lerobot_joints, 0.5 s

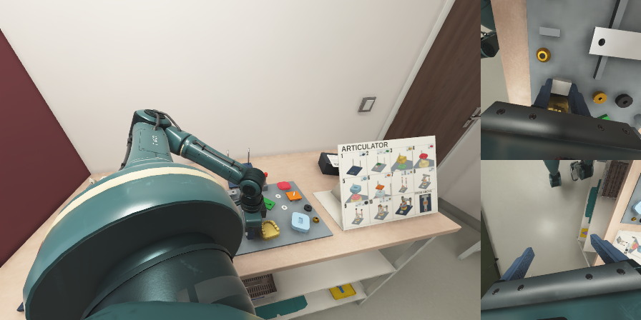R joints 137 37 -105 100 -51 98 -119, 389 -148 372, 0 0 -100, 0 100 0, 110. L joints -8 95 -20 136 73 -67 23, 266 345 27, -1 0 -100, 43 90 0, 33. Torso joints 424. Base. Head 60 32. Camera 74 77 513, 42 73 -53, 86 -50 0
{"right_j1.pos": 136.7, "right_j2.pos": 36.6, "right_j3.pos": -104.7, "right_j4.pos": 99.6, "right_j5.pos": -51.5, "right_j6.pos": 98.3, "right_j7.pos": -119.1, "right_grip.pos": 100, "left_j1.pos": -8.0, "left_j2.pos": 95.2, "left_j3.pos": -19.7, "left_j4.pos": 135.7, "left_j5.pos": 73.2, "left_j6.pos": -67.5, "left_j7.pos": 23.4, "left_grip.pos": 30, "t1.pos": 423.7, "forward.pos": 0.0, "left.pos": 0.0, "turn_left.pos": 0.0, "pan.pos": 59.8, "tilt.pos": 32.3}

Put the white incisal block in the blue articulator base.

{"right_j1.pos": 136.7, "right_j2.pos": 36.6, "right_j3.pos": -104.7, "right_j4.pos": 99.6, "right_j5.pos": -51.4, "right_j6.pos": 98.3, "right_j7.pos": -119.0, "right_grip.pos": 100, "left_j1.pos": 1.2, "left_j2.pos": 108.1, "left_j3.pos": -24.2, "left_j4.pos": 130.2, "left_j5.pos": 90.1, "left_j6.pos": -61.4, "left_j7.pos": 28.0, "left_grip.pos": 21, "t1.pos": 423.7, "forward.pos": 0.1, "left.pos": 0.0, "turn_left.pos": 0.0, "pan.pos": 59.7, "tilt.pos": 32.3}
